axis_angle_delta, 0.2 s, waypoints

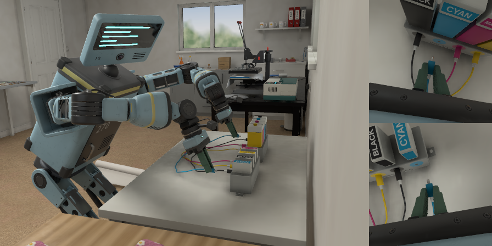R 638 -241 73, 42 -2 -91, -4 -100 1, 12. L 640 183 75, 42 3 -90, 6 -100 0, 12. Camera 929 -1283 493, -33 91 -24, 94 33 -3

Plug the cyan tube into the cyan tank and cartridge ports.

right position: 3.2 1.8 -2.4; rotation: 0.03 -0.09 1.00 2.3; gripper: 0.0
left position: 3.1 -0.6 -2.5; rotation: 0.00 0.00 -1.00 3.5; gripper: 0.0
